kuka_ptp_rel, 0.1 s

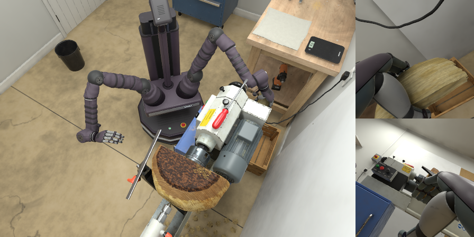R joints 78 23 29 109 -115 -102 42, 463 -389 759, 42 84 -34, 17 30 94, 74, tips 15 -2 140, 21 86 141, 4 87 140, -13 87 136, -28 90 121. L joints 29 -6 0 114 -40 39 40, 416 557 695, -9 -10 -99, -66 -73 14, 46, tips 15 -2 141, 21 -69 140, 4 -57 138, -13 -61 135, -27 -71 120. Torso joints 132. Camera 1102 -147 2053, -47 9 -88, 24 97 -3

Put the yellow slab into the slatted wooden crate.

R: PTP_REL {A1 0.06, A2 0.03, A3 0.06, A4 0.04, A5 -0.04, A6 0.04, A7 -0.04}
R: GRIP(74.4)
L: PTP_REL {A1 0.32, A2 0.03, A3 0.24, A4 0.02, A5 0.04, A6 -0.09, A7 -0.05}
L: GRIP(31.2)
SET_torso({t1 -9.2})
